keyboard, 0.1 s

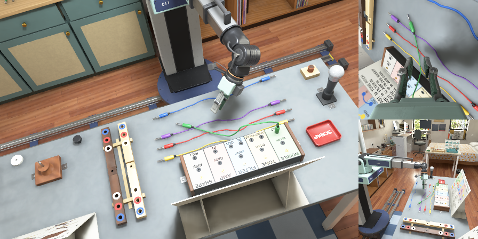R 4 992 698, -46 85 -26, 53 50 68, 26. Base. Camera 1903, -12 83 55, 99 14 0

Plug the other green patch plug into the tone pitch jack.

> a13 f4 s2 i4 q1 j1
